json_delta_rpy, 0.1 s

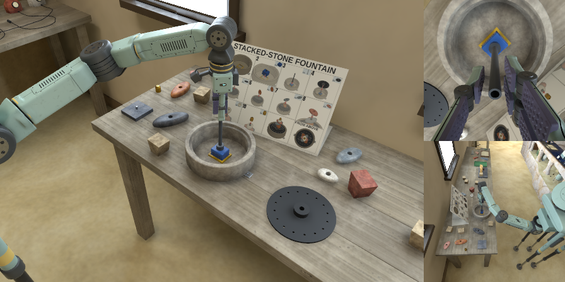R 748 -349 196, 0 0 -100, 69 72 0, 24. Base. Camera 123 -852 785, 57 49 -66, 65 -76 0

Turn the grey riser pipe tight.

{"arm": {"rotation": {"roll": 0.0, "pitch": 0.0, "yaw": 6.5}}}
